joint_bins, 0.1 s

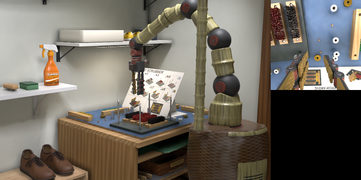R joints -26 12 23 88 -2 58 -82, 556 246 176, -1 -3 -100, 95 32 -2, 39. Torso joints 198. Base. Camera -1406 1107 541, 91 -39 -17, -40 -92 1

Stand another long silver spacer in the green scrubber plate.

127 137 128 120 129 125 129 79 128 128 128 128
